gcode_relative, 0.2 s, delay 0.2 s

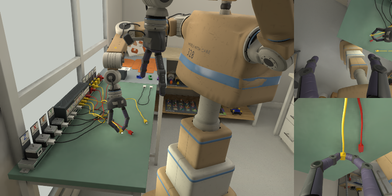R 405 -91 44, -6 31 -95, -98 -18 0, 7, tips 0 -12 144, 0 11 145. L 377 163 363, 0 0 -100, 0 -100 0, 126, tips 0 75 146, 0 -74 147. Base. Camera 622 712 583, -36 -84 -42, -93 37 5

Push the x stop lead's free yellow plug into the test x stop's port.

T1 G91 G1 X-7.0 Y-50.0 Z11.4 A0.8 B0.0 C-11.3 S0.0
T1 M100 (thumb) 0.0 6.5 -5.6
T1 M100 (index) 0.0 -8.0 -9.9
T2 G91 G1 X-0.2 Y-1.1 Z0.2
